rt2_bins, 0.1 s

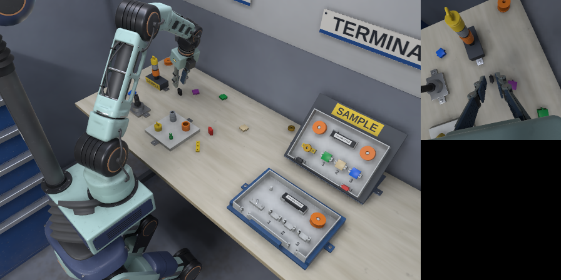R 545 289 70, 4 35 -94, 100 -10 1, 27. Base. Camera -221 -679 905, 50 52 -69, 71 -71 -1

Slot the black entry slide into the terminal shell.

0 128 128 123 128 128 126 206 128 128 128
